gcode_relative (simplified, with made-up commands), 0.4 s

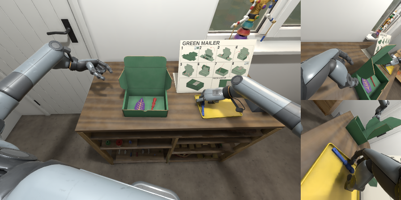R 649 -165 795, 31 10 -94, -11 99 7, 18, tips 17 22 107, 26 70 109, 6 44 75, -13 41 66. L 561 373 956, -17 -84 -52, -97 6 22, 28, tips 17 -15 124, 26 -77 125, 6 -43 75, -13 -41 67. Base. Head 15 52. Camera 123 20 1404, 59 16 -79, 26 -97 0

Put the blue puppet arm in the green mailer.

T1 G91 G1 X2.9 Y-8.1 Z-9.6 A0.1 B-0.2 C-4.9 S18.0
T2 G91 G1 X0.0 Y0.0 Z0.0 A0.0 B0.0 C0.0 S28.2
